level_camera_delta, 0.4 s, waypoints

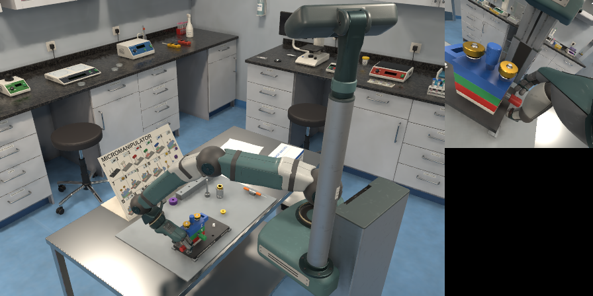R -149 1068 1147, 22 96 19, 80 -6 -60, 44, tips 14 17 124, 23 77 125, 6 77 125. Base. Camera 1125, 0 49 87, 100 0 0

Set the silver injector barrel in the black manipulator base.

R500473501501500500501t501500500i500501500m500501500 B500500500
